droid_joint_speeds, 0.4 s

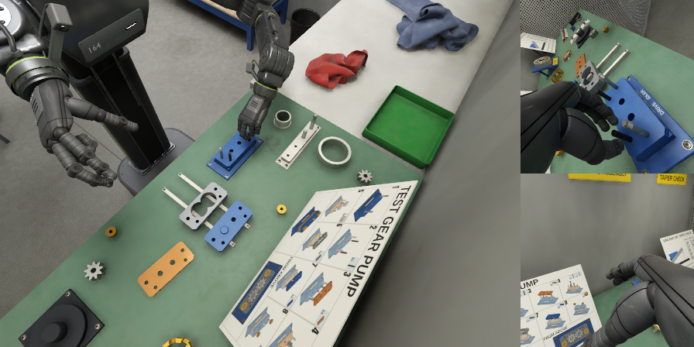R joints -24 123 40 129 51 -66 144, 541 -250 374, 69 33 -65, 57 -79 21, 81, tips 13 -11 103, 20 89 104, 5 90 105, -8 34 56, -18 33 50. L joints 62 35 -63 90 91 -68 -47, 528 64 78, 7 -3 -100, 1 100 -3, 17, tips 13 -24 104, 20 -53 106, 6 -54 105, -8 -34 55, -18 -33 50. Torso joints 727. Base. Camera 807 -302 690, -25 40 -88, 80 60 4

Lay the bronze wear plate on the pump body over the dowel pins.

[0.00, 0.00, 0.00, 0.00, 0.00, 0.00, 0.00, 0.00, 0.000, 0.000, 0.000, 0.000, 0.000, 0.000, 0.000, 0.000, 0.000, 0.000, 0.000, 0.000, 0.000, 0.000, 0.000, 0.03, 0.42, 0.28, 0.42, -0.08, 0.31, 0.52, 0.73, 0.000, 0.004, 0.000, 0.000, -0.004, -0.001, 0.000, -0.004, 0.000, 0.000, 0.000, 0.000, 0.000, 0.000, 0.000, 0.001, 0.000, 0.000, 0.000]
